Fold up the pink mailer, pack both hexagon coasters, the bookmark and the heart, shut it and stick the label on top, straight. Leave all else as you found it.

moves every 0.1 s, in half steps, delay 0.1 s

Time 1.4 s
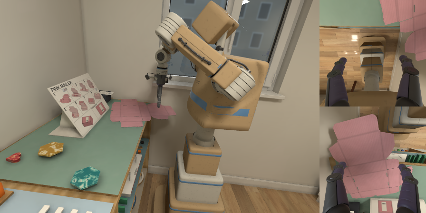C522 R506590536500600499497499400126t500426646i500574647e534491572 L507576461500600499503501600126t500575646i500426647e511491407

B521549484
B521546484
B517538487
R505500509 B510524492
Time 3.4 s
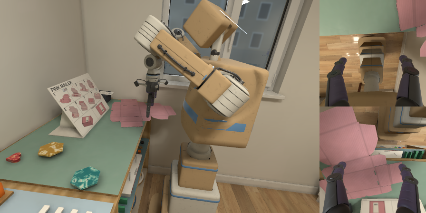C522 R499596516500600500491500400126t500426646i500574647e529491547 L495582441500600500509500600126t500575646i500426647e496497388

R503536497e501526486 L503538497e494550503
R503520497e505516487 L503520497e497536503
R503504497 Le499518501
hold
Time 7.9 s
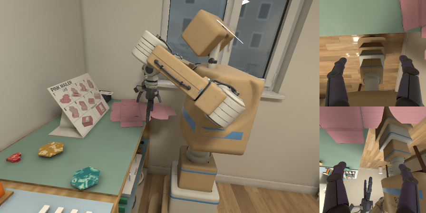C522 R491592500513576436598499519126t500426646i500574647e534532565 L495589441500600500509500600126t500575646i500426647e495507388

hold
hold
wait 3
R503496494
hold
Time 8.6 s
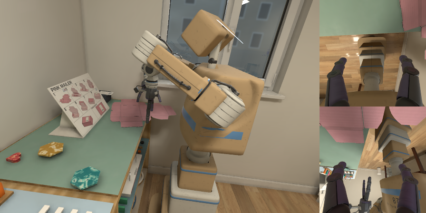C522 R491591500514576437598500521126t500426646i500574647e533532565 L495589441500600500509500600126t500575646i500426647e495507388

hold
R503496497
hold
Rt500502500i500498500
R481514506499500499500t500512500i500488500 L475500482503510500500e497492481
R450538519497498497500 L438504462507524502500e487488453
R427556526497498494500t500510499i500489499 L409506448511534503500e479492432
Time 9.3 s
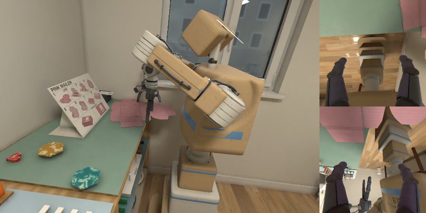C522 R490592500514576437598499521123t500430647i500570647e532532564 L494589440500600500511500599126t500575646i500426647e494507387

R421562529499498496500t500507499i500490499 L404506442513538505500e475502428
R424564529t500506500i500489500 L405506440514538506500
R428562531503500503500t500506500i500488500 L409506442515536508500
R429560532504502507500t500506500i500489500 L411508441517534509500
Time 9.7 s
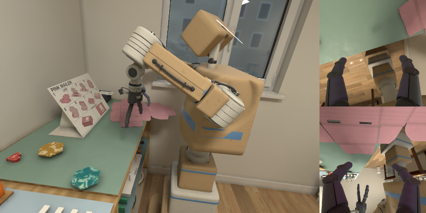C522 R476603505518574435597496523099t500441646i500556646e516534553 L477591430499600507533494594126t500575646i500426647e490506371

R428560533507504510500t500507500i500495500 L409508439516534512500
R448542523t500508500i500496500 L408508438518534514500
R478518509504502504500t500503500 L412510439519534515500
R497502500t500506501i500482499 L412510436520532517500
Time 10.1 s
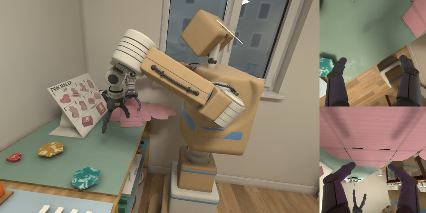C522 R460616512515576437598499522079t500450646i500546647e504539539 L456593417495598521558486580126t500575646i500426647e487509356

Rt500502500i500499500 L414510435520532519500
Rt500503500 L436506450516522518500
L471502475508510509500
hold
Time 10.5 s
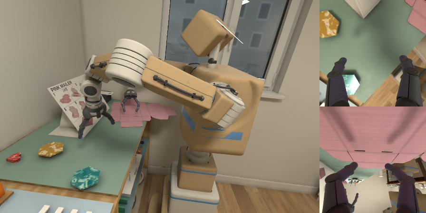C522 R459617512514577437598500521067t500454646i500538646e503540539 L440596406491594534574484565126t500575646i500426647e487515344

hold
hold
hold
L504496499
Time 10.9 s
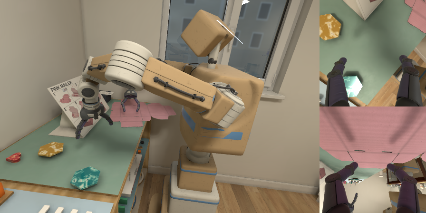C522 R459617513514577437598500521072t500455646i500543647e503540539 L438596405489593536576484564126t500575646i500426647e487515343

R506498497
L504494499
hold
hold
hold
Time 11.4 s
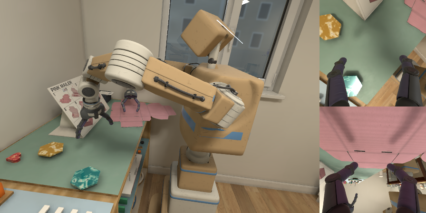C522 R459617513514577437598500521072t500455646i500543647e504540539 L438595405489593536576484564126t500575646i500426647e487515343

R503518503
R504536507
R504540507
R504530504
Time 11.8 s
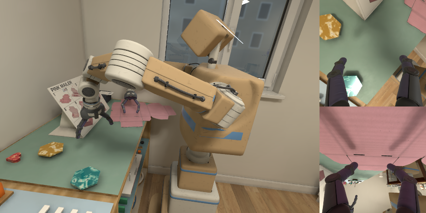C522 R459620513514577437598500521072t500455646i500543647e503543538 L438595405489593536576484564126t500575646i500426647e487515343

R504522499
R503514497
R505508493501502501500 L503498497
R506510492
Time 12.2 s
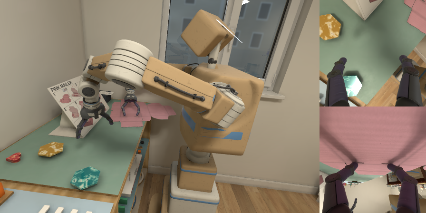C522 R459626514514576437598500521072t500455646i500544646e502546536 L438595405489593536576484564126t500575646i500426647e487515343

R506510489
R506510486
R506510483i500500502
R506512483i500499502
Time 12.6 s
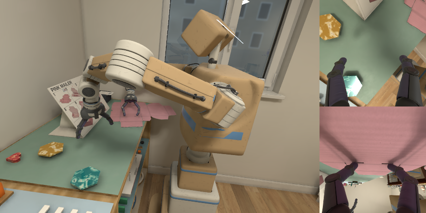C522 R459626514513577437598500521072t500455646i500544645e502546537 L438595405489593536576484564126t500575646i500426647e487515343

hold
hold
R506506486
R505506485499502501500 L503498497
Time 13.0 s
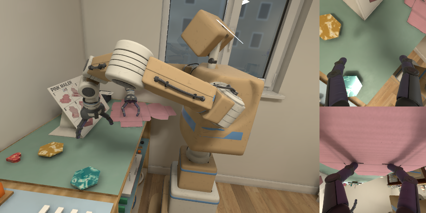C522 R459626513513577437598500521072t500455646i500544646e503546537 L438595405489593536576484564126t500575646i500426647e487515343

R505506479499504501500t500501500
R504506475
R506506471501506501500
R504506466i500499502
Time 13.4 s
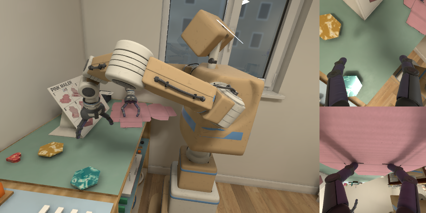C522 R460626511513577437598500520072t500456646i500545646e503546538 L438595405489593536576484564126t500575646i500426647e487515343

R503506462499506501500
R502506458499506501500
R504508453500508503500t500499501
R504508448500508503500t500498501i500497502
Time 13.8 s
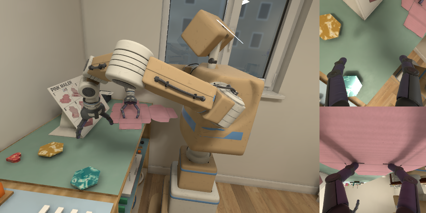C522 R460626505511577437599499516072t500457646i500546647e505547541 L438595405489593536576484564126t500575646i500426647e487515343

R504508442500508503500
R503508435499508501500t500497500i500496501
R502508431499510501500i500496501
R502508431500510503500
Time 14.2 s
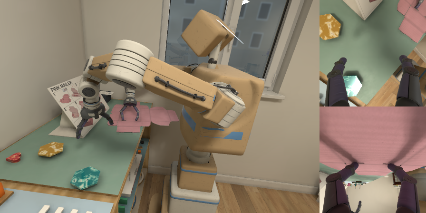C522 R460626497508577436599500512072t500457646i500545647e507549543 L438595405489593536576484564126t500575646i500426647e487515343

R503508427500508503500
R502508422500508503500
R501508418500508503500i500498501
R501508415500508503500
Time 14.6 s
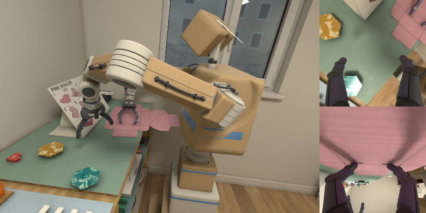C522 R459626482504577436600499506072t500455646i500543647e507552543 L438595405489593536576484564126t500575646i500426647e487515343

R499508419501508501500
R501508418501506501500i500499501
R499508422500506503500t500501501
R499508419500504503500i500500501
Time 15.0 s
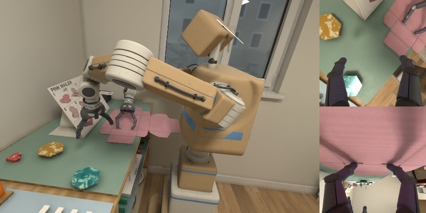C522 R459626467501577436600499501072t500454646i500543647e504555538 L438595405489593536576484564126t500575646i500426647e487515343

R498508421500504503500t500502500
R499510422501504501500
R499510428i500500501
R500508432i500500501
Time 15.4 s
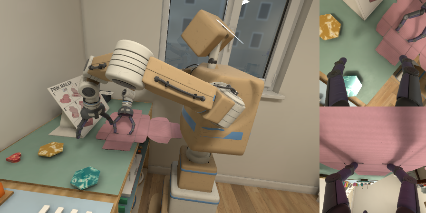C522 R458626453499577436600500498072t500455646i500543646e500557530 L438595405489593536576484564126t500575646i500426647e487515343

R501508439500502503500t500501500
R501508445
R501508450
R499508455
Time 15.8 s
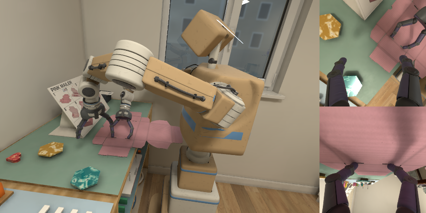C522 R457626442499577436600500498072t500456646i500544646e498558523 L438595405489593536576484564126t500575646i500426647e487515343

R500508462
R502508466
R501508469
R503508470i500499502
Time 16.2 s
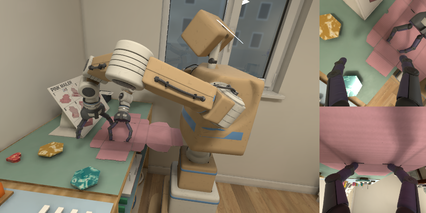C522 R457626436499576436600500498072t500456646i500545646e496559517 L438595405489593536576484564126t500575646i500426647e487515343

R502508479t500500501
hold
hold
Rt500499500i500498501
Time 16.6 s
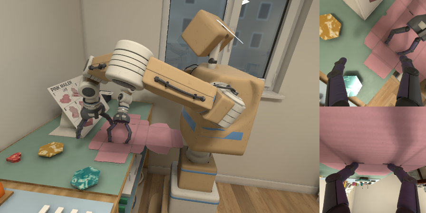C522 R456626432499576435600500498072t500456646i500545647e495559515 L438595405489593536576484564126t500575646i500426647e487515343

R505504493
R505484493501502501500
R503456494t500499500
R503422500503496506500
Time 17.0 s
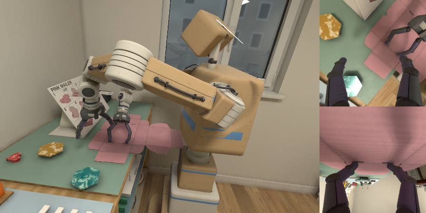C522 R456624431499577436600499497071t500456646i500543647e495558515 L438595405490593536575484564126t500575646i500426647e487515343

R505408509507488510500i500500499
R506440522518474519500i500501499
R506478533527458527500
R505504538531450531500
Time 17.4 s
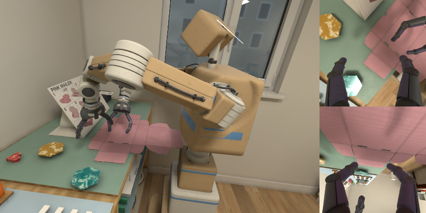C522 R457611434498581442599510510071t500455646i500543647e494548516 L438595405489593536575484564126t500575646i500426647e487515343

R505508538531448531500
R507510540533446530500e494450473
R505508541534444528500
R504508540534446526500
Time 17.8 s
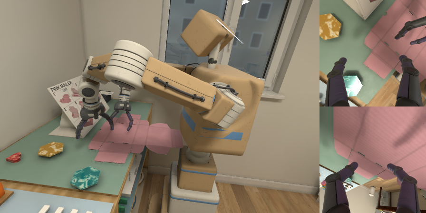C522 R457614443497592460584524549072t500455646i500544647e493539512 L438595405489593536576484564126t500575646i500426647e487515343

R504508537534446523500
R504508537534444523500
R502508538534442520500
R501508540535444517500
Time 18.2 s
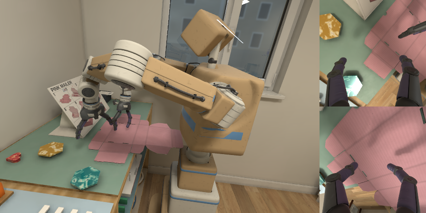C522 R457616451493598481553520582072t500455646i500544647e493531506 L438595405489593536576484564126t500575646i500426647e487515343

R500508538536444516500
R500508538535444514500
R500508535533446513500
R500504524522466507500
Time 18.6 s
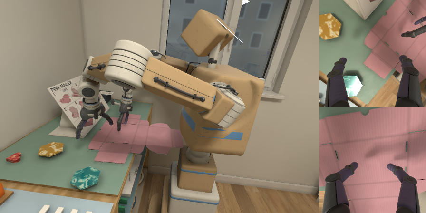C522 R456618458486599499519504598072t500455646i500544647e494526500 L438595405489593536576484564126t500575646i500426647e487515343

hold
R503498503501498501500
hold
hold
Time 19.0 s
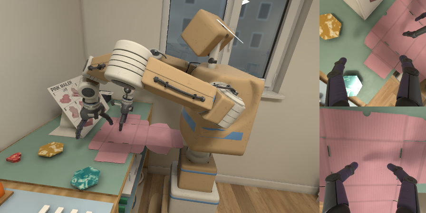C522 R456619461482598506504495600072t500455646i500544647e494524497 L438595405489593536576484564126t500575646i500426647e487515343

hold
hold
R503498503
R503498506
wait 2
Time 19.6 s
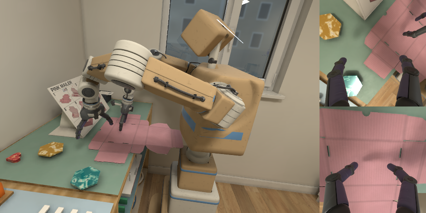C522 R456619461482598506504495600072t500455646i500544647e494524498 L438595405489593536576484564126t500575646i500426647e487515343

hold
B500496500
B502485500
B504469501
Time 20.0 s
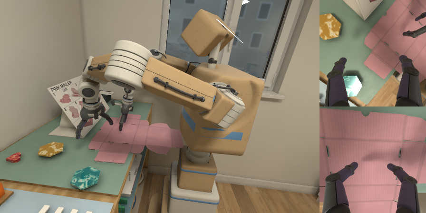C522 R456619462482598506504495600072t500455646i500544647e494524498 L438595405489593536576484564126t500575646i500426647e487515343

B505457501
B505455501
B505463500
B503478500
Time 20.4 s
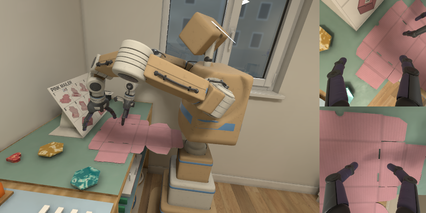C522 R455619478482598505504495600072t500455646i500544647e494524514 L438595421489593535575484564126t500575646i500426647e487515359

hold
hold
hold
hold
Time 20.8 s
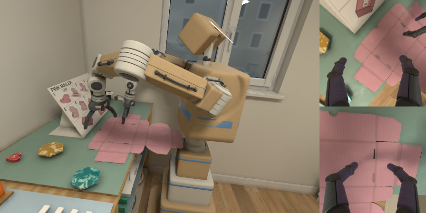C522 R455619482482598506504495600072t500455646i500544647e493524518 L438595424489593536575484564126t500575646i500426647e487515363

hold
hold
hold
hold
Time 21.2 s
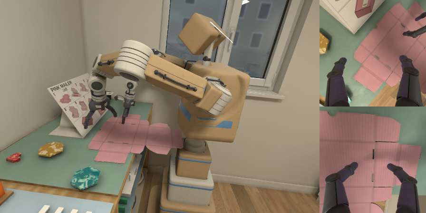C522 R455619483482598506504495600072t500455646i500544647e493524519 L438595425489593536575484564126t500575646i500426647e487515364

hold
hold
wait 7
Rt500495500i500505500
Rt500478499i500522499
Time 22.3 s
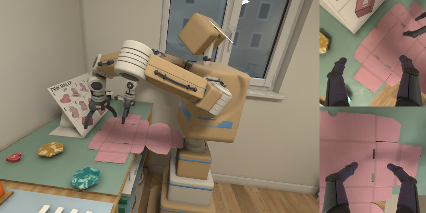C522 R455619482482598506504495600072t500455646i500544647e493524519 L438595425489593536575484564126t500575646i500426647e487515364

Rt500459491i500543492
Rt500453482i500550483
Rt500466482i500538482
hold
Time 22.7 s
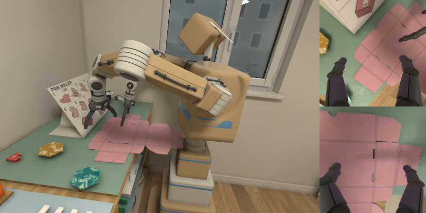C522 R455619482482598506504495600126t500410635i500590637e493524519 L438595425489593536575484564126t500575646i500426647e487515364

Rt500493494
Rt500495495i500502498
Rt500498497
R503506503 L494512511499500499500t500489500i500511500
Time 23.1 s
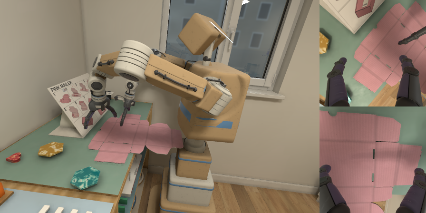C522 R455619482482598506504495600126t500400628i500602629e493524519 L438595425489593536575484564126t500575646i500426647e487515364

R503526506t500499499 L474542531495502494500t500488500i500512500
R501532507 L458568549492504494500t500489500i500511500
R501520507 L453580559492504497500t500493499i500510499
R503504503500500500500 L458582558t500494500i500511500
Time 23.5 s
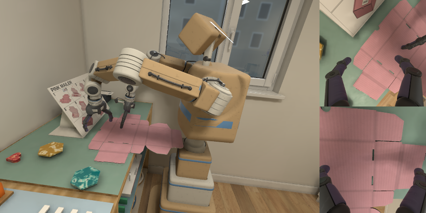C522 R455623483482598506504495600126t500399626i500602629e493527519 L433603430493594533576483563108t500563646i500438647e483520375

L462582553501498504500t500494500i500511500
L470566541505496506500t500494500i500512500
L485534522t500493500i500512496
L495508507t500493500i500512492
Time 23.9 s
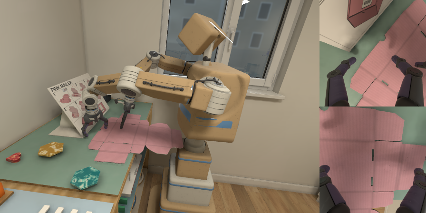C522 R455624483483598506504495600126t500399626i500602629e493528519 L424621441493594533575483563085t500554646i500453647e480536393

L503498500501500504500t500492500i500513485
Lt500492497i500510487
Lt500492494i500503493
Lt500492491i500502498
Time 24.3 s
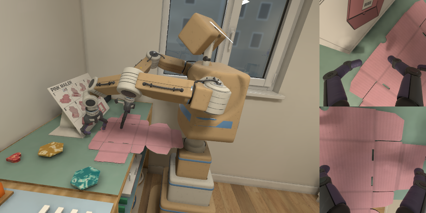C522 R455624483483598506504495600126t500399626i500602629e493528519 L423621441491594533576484563058t500544645i500469632e480537394

Lt500489487i500501499
Lt500489494i500505498
Lt500502503i500501499
Lt500502501
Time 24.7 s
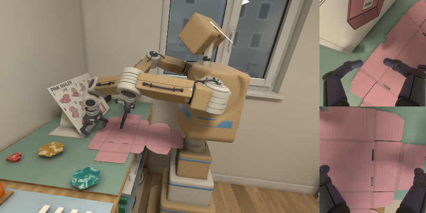C522 R455624483483598506504495600126t500399626i500602629e493528519 L423621441491594533576484563045t500532633i500470630e480537393

Lt500500495
R503508500 L504506499t500496493
R503526500 L504520499t500494498i500509498
R503534500 L504522499t500490498i500518493
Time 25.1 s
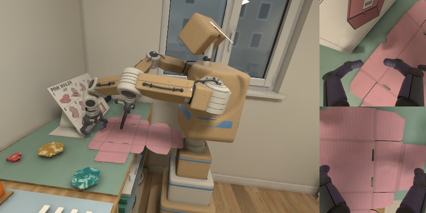C522 R455625483483598506504495600126t500399626i500602629e492528519 L423622441491594533576484563045t500532631i500470630e480538394

R503526500 L504512499t500500499i500502500
R504516499 Li500492503
R504516499 Li500488504
R504520499501500499500
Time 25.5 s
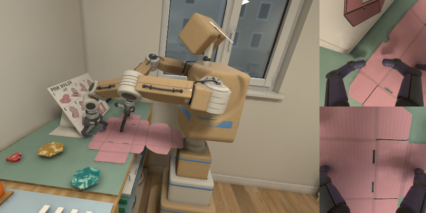C522 R455630483482598504504496600126t500398626i500602629e492532519 L423625441491594533576484563039t500530630i500474630e480540394

R504524499
R504524499
hold
hold
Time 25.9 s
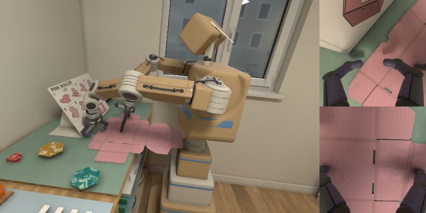C522 R455631483482598501504500600126t500398626i500603628e492533521 L424625441491594533576485563044t500531630i500470630e480540395

hold
L503506497
L503516497
Ri500499501 L503522497
L503518497500498500500
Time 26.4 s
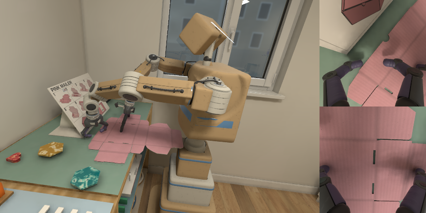C522 R455631483482598501504500600126t500398626i500603628e492533521 L424627441491594533576484564044t500531630i500470630e481542395

L507512496
Ri500498502 L516504496
L519502497
Ri500497502 L517502498i500499502
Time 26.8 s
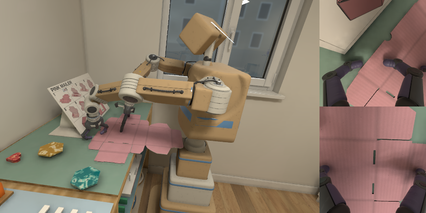C522 R455631483482598501504500600126t500398626i500604627e492533521 L424629441490594533575485564044t500531630i500471629e480543394

L517502498
Ri500496503 L517502498500500497500i500500502
L514502495i500502502
L512502495
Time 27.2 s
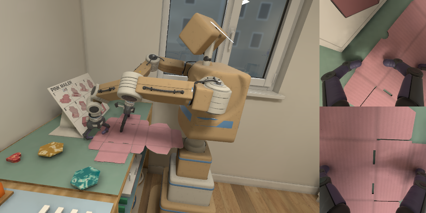C522 R455631483482598501504500600126t500398626i500603628e492533521 L426629441490594533576486564047t500531630i500467631e480541392

Ri500496503 L512500495i500504501
L512500495i500505500
Rt500501501 L512496495501498507500i500506499
L513490494501498518500i500508498
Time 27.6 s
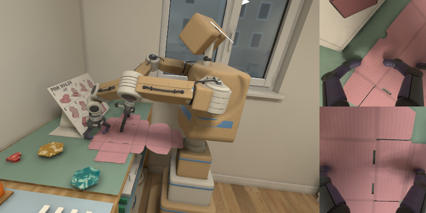C522 R455631483482598501504500600126t500398626i500603628e492533521 L427628441490594533576485564049t500531630i500466632e480540391

L516482494502500528500i500509498
Ri500496503 L517476495503500533500i500510497
Ri500495503 L519476497503498536500i500511496
L520476498502498538500i500507496
